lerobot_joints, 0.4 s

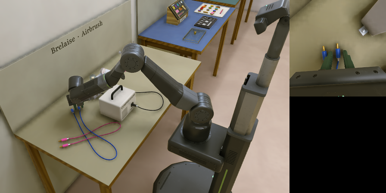R joints -27 57 63 -22 52 73, 716 195 26, 29 -19 -94, -55 -84 0, 28. Torso joints 432. Base. Camera -162 957 998, 38 -67 -63, -87 -50 1
{"j1.pos": -27.2, "j2.pos": 57.0, "j3.pos": 62.9, "j4.pos": -22.4, "j5.pos": 52.1, "j6.pos": 72.9, "grip.pos": 26, "t1.pos": 431.7, "forward.pos": 0.0, "left.pos": 0.0, "turn_left.pos": 0.0}

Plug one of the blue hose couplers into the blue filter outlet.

{"j1.pos": -27.2, "j2.pos": 57.7, "j3.pos": 63.3, "j4.pos": -22.8, "j5.pos": 51.0, "j6.pos": 73.4, "grip.pos": 26, "t1.pos": 431.7, "forward.pos": 0.1, "left.pos": 0.0, "turn_left.pos": 0.0}
